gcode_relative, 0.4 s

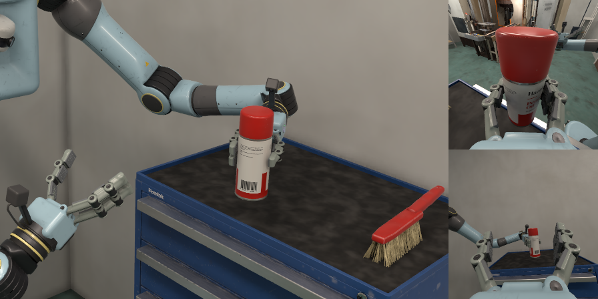R 579 -49 221, -4 83 56, 99 10 -7, 104. L 607 292 156, 45 -87 -23, -89 -46 1, 64. Camera 1443 -688 677, -63 68 -37, 72 70 6

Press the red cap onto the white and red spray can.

T1 G91 G1 X0.1 Y0.3 Z0.0
T2 G91 G1 X5.7 Y87.6 Z-27.5 A-1.6 B-1.1 C7.8 S53.5
